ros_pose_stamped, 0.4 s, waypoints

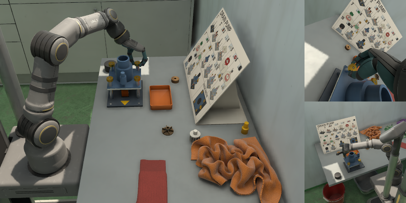R 372 355 106, -1 0 -100, 98 -21 -1, 17, tips 11 24 104, 18 54 104, 4 53 104. Base. Camera 410 -754 809, 1 77 -63, 100 -3 -1
pose: {position: {x: 0.3724, y: 0.3546, z: 0.1058}, orientation: {x: -0.777, y: -0.629, z: 0.003, w: 0.006}}
gripper: {position: 0.0170}
thumb: {thumb_x: 0.0106, thumb_y: 0.0242, thumb_z: 0.1039}
index: {index_x: 0.0184, index_y: 0.0542, index_z: 0.1045}
middle: {middle_x: 0.0036, middle_y: 0.0533, middle_z: 0.1041}
base: {forward: 0.0000, left: 0.0000, turn_left: 0.000}

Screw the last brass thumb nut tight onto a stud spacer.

pose: {position: {x: 0.3750, y: 0.3538, z: 0.1062}, orientation: {x: -0.901, y: -0.435, z: -0.003, w: 0.002}}
gripper: {position: 0.0027}
thumb: {thumb_x: 0.0122, thumb_y: 0.0314, thumb_z: 0.1019}
index: {index_x: 0.0175, index_y: 0.0509, index_z: 0.1034}
middle: {middle_x: 0.0036, middle_y: 0.0514, middle_z: 0.1032}
base: {forward: 0.0001, left: 0.0000, turn_left: 0.000}
